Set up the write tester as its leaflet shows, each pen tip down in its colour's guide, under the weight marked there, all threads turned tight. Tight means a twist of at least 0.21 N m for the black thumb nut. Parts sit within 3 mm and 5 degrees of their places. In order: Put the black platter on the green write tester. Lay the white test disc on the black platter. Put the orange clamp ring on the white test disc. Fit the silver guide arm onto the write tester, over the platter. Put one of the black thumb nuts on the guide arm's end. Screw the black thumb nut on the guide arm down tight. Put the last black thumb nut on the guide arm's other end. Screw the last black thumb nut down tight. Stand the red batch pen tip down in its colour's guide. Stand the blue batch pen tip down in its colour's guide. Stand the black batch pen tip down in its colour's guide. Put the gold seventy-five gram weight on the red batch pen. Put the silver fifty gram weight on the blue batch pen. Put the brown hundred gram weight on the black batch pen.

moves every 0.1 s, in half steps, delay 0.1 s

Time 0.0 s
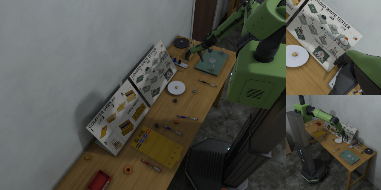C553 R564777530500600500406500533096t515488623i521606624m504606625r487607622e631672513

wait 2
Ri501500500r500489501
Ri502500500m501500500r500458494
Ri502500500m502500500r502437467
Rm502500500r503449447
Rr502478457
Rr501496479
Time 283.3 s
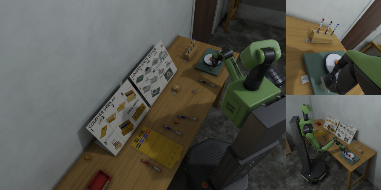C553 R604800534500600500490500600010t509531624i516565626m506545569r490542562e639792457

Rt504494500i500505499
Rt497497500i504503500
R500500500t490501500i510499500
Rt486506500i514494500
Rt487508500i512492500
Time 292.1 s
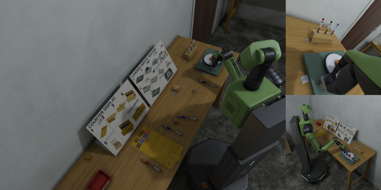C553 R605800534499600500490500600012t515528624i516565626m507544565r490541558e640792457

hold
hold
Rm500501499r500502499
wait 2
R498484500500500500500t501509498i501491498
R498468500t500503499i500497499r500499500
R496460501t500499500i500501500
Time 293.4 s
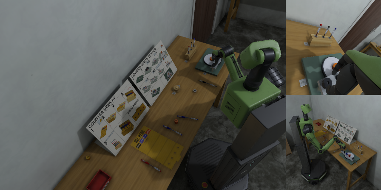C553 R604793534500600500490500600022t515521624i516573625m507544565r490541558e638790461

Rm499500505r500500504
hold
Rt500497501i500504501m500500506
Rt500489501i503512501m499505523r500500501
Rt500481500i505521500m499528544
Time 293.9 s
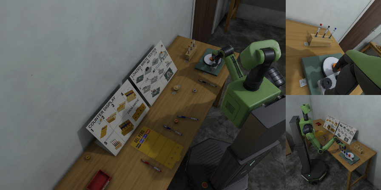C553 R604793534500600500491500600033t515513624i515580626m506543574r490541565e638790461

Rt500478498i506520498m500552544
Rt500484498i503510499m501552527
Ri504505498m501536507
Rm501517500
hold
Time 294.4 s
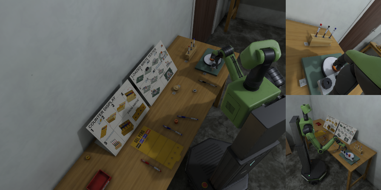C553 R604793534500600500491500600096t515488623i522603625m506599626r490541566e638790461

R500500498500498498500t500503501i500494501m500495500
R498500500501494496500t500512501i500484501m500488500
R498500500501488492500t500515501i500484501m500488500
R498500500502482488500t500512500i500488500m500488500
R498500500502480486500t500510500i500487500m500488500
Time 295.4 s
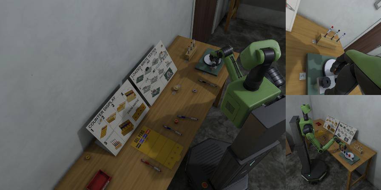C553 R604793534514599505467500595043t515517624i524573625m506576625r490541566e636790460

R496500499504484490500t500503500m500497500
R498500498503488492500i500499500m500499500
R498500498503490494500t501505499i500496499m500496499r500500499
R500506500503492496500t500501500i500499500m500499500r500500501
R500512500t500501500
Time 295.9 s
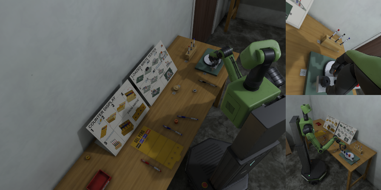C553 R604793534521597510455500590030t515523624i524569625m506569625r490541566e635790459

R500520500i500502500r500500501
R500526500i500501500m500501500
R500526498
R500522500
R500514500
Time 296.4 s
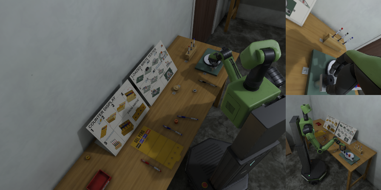C553 R604798534521597511454500589030t515525624i524569625m506569625r490540566e637792457

hold
hold
Rt500504500i500496500m500496500
Rt500505500m500495500
Rt500505500i500496500m500495500
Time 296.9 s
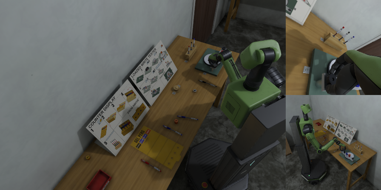C553 R604800534521597511454500589027t515526625i524567625m506567625r490540566e637792456

Rt500500499i500496500m500495500
Ri500495500m500495500
Rt501509498i499498499m500498499r500500499
Rt502523494i498493497m500493496r500500497
Rt504534488i498488495m499488494
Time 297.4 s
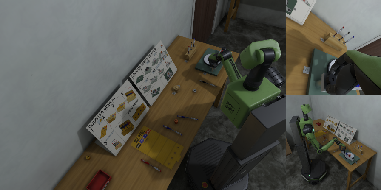C553 R604800534521597511454500589022t515526624i524564625m506563625r490541566e637792456

Rt504535486i498485495m499486493r500500497
R498500502498504502500i498483494r500500497
R498500502497510506500r500500497
R500500502497514508500r500500497
R500500502497514508500t506533486r500500497
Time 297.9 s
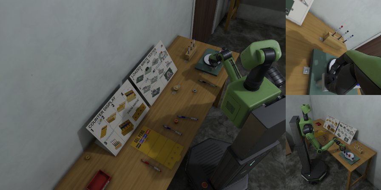C553 R604800534518598509458500591019t513529624i524564625m505562624r490541561e637792456

R499500504495516507500
R499498504494516509500t508533486r500501497
R502498502496516510500
R502498502498516510500
R502498502498516510500t510534486r500501499
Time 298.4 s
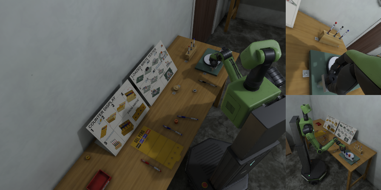C553 R604800534512599504470500595018t512529624i524563625m505562624r490542557e637792457

R502498502496516510500
R501498504496516510500
R501498504498514510500
R502498502500514510500
R502498502498516510500
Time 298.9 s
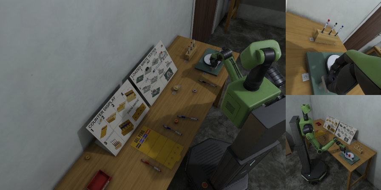C553 R604800534504600500483500599018t511529624i525562625m505562624r490542556e638792457

R502498502498516510500t512533486m500486494r500501500
R502498502498516510500
R504500503500516510500
R504500503500516510500t514534486
R502500502500516510500
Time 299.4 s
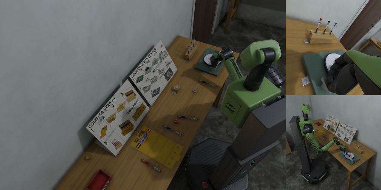C553 R604800534495600500496500600018t510529624i525562624m506563624r490543556e639792457

R502500502500516510500
R504500503500516510500t515534485m499485494
R504500503500516510500
R502500500502516512500
R502500500502516512500t516534485
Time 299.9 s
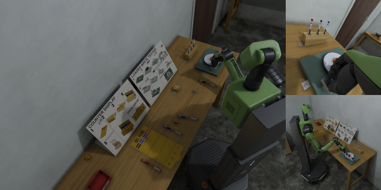C553 R604800534487599501509500600018t511529624i525562624m506563624r490543556e641792456

R504500503500514510500
R502500502501512508500
Rt516534485i496484494
hold
hold
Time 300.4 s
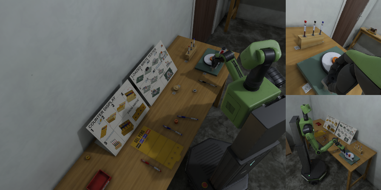C553 R604800534480598503517500599018t511530624i525562625m505563624r490543556e643793454

R500500500500500500500
Rt517534485
hold
R500500502i495483493
R500500500500500500500
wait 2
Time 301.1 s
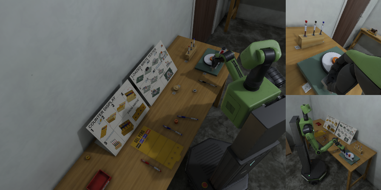C553 R604800533481598503515500599019t514530624i523564625m505563624r490543556e643793454

R498500500
hold
Rt508518494i499490497m500493497
Rt500501500i500499500m500499500
Rt500499500i500501500m500501500
Rt501497500i500503500m500502500
Rt502497500i499504500m500503500
Rt501497500m500503500
Ri500501500
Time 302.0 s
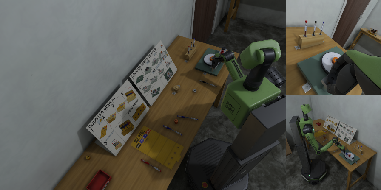C553 R604800533481598503516500599026t514526624i522568625m505565625r490543556e643793454

Ri500499500m500502500
R500500502500498498500
R499500504499496496500
R497500504497490491500
R496500501498482486500
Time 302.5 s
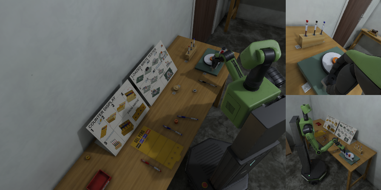C553 R604800534483599502514500599029t514524624i522568626m505568625r490543556e642793455

R496500499499476482500t500499500i501500500r500499503
R496498499501474482500r500498504
R496498501501474482500t501500500m501500500r500498506
R496500501501474482500t501501500i501501500r500499505
R496500499503474482500m501501501r500499505
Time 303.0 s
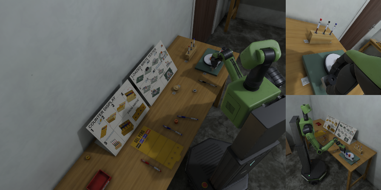C553 R604800534497600500494500600029t514523624i523568626m506568625r490541560e640792457

R496500497503474482500
R496500497505472485500r500499502
R496500499505472485500r500500501
R496500499505474485500r500500501
R498500498507476485500
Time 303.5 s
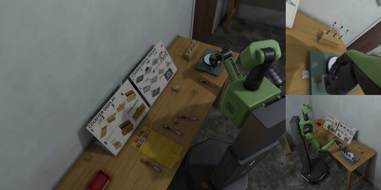C553 R604800534513599504468500595030t515524624i524569626m507569626r490540565e638792457

R498500498506478487500
R498502498504484490500
R498500500503490494500
hold
hold
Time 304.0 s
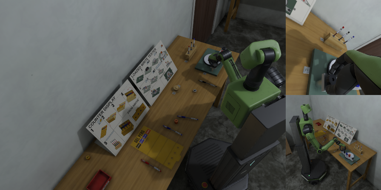C553 R604800534521597511454500589030t515524624i524569626m507569626r490540566e637792456

hold
Rt500505500i500494500m500494500
hold
Rt499500500i500494500m500494500
Rt500499500i500499500m500494500
Rt500503499i500498499m500499499
Rt502516496i499492498m499494497r500500499
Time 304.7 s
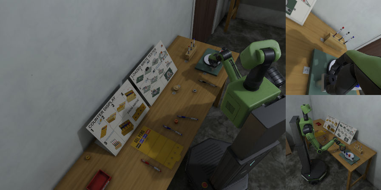C553 R604800534521597511454500589024t515525625i524564626m507562626r490540566e637792456

Rt503528491i498487496m499490495r500500497
Rt503526492m499489495
R500500500500502502500r500500497
R500500500497506504500i498487495r500500497
R502500502495512505500
R502500502495514507500i498487496r500500497
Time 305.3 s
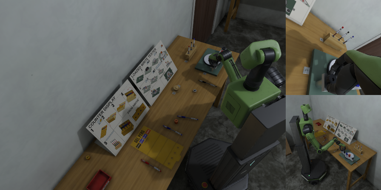C553 R604800534520598510456500590020t514528624i524563626m506562625r490540562e637792456

R502500500496514510500t504526491m500489495
R502500500496516510500t505529489i497486495m500487494r500501497
R502500502496516510500t507532487i497484494m500485493
R502500502497514508500t507534486i497483493r500501498
R502500500497514508500t508534486m499485493r500501498
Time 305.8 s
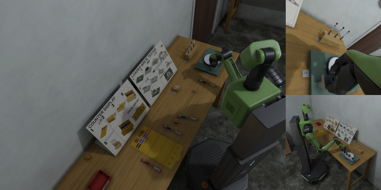C553 R604800534513599504468500595019t512528624i524562625m507562625r490541558e637792457

R500500500496516510500
R500498500498516510500t509530488i496485495m498486494r500501499
R502498500498514510500t510532487i496484494
R502498502498514510500t511533486m499485493
R502500502498516510500i496483493
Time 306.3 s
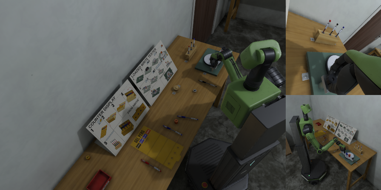C553 R604800534505600501480500598018t511529624i525562625m505562625r490542556e638792457

R502500502498516510500t513533486i496483493
R502498502498516510500
R502498502498516510500
R502500500498516510500
R502500500500516510500t517533486
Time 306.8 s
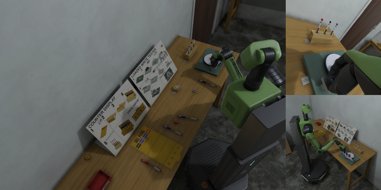C553 R604800534497600500494500600017t508529623i524561625m506562625r490543556e639792457

R502500500500516510500
R502498500500516510500
R504500501500516510500
R504500501500516510500
R504500501500516510500
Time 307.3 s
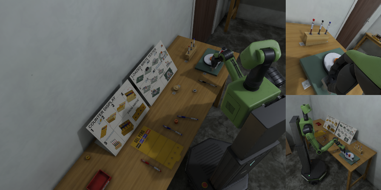C553 R604800534488599501507500600018t512529624i524561625m506563625r490543556e641792456

R504500501500514510500
R504500501501512508500
R504500501501510506500t514534485
hold
hold
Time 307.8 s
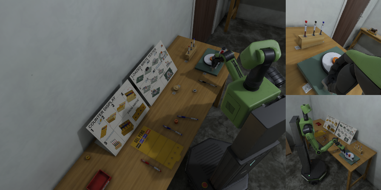C553 R604800534480598503517500599018t512529624i524561625m506563625r490543556e642793455

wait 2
Rt509518495i498491497m500491497
Rt499500500i500499500m500499500
Rt500499500i500502500m500501500
Rt500498500i500503500m500503500
Rt501497500i500504500m500504500
Rt502496500i500505500m500506500r500499503
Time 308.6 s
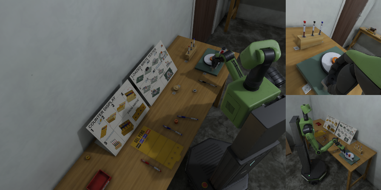C553 R604800534480598503518500598024t511526624i525564625m506565625r490543556e643793455

Rt503498500i499504500m500506501r500499505
Rm500506501r500497506
Rt502501500r500499506
Rr500499505
hold
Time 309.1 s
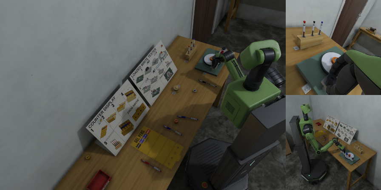C553 R604800534480598504518500598031t514523624i524569625m506571625r490540563e643793455

Rr500500502
hold
Rt500494500i500506500m499509500
Rm499510500
Ri500505500m499509500
Rm499506500
